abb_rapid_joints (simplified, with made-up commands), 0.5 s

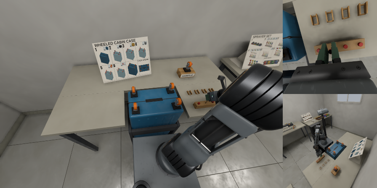R joints 57 10 122 42 39 -90, 350 -307 92, 50 1 -87, 3 -100 1, 13. Torso joints 389. Base. Head -5 52. Camera 15 159 610, 61 -6 -79, -9 -100 0
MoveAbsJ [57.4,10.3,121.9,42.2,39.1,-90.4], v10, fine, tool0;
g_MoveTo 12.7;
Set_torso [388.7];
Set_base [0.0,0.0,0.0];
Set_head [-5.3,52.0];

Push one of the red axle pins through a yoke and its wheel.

MoveAbsJ [51.1,-0.5,115.2,25.2,54.8,-72.2], v300, fine, tool0;
g_MoveTo 0.0;
Set_base [0.1,0.0,0.0];
Set_head [-5.4,52.0];
